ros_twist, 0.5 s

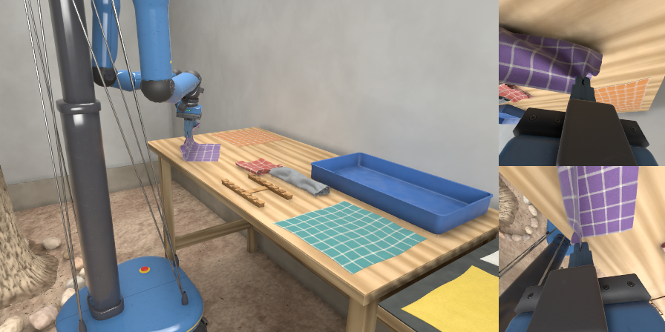R 282 42 112, -5 11 -99, 84 -53 -11, 2. L 392 225 111, 29 -18 -94, 54 84 0, 2. Base. Camera -301 -1316 478, 52 79 -32, 84 -54 1

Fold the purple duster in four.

right_twist: {linear: {x: 0.045, y: -0.020, z: -0.033}, angular: {x: -0.10, y: -0.05, z: 0.03}}
right_gripper: {position: 0.000}
left_twist: {linear: {x: 0.037, y: -0.014, z: -0.029}, angular: {x: 0.05, y: 0.07, z: 0.03}}
left_gripper: {position: 0.000}
cmd_vel: {linear: {x: 0.000, y: 0.000}, angular: {z: 0.000}}
